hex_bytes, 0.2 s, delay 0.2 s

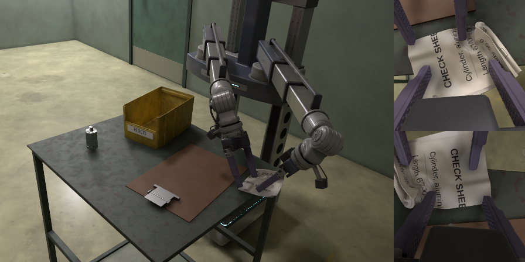R 203 608 855, 37 86 -35, -69 1 -72, 64. L 266 604 837, -39 84 37, 69 0 73, 79. Camera 623, 4 47 88, 100 -9 0

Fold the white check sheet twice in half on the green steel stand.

7E77FE7F180080080033982580880A800800800047
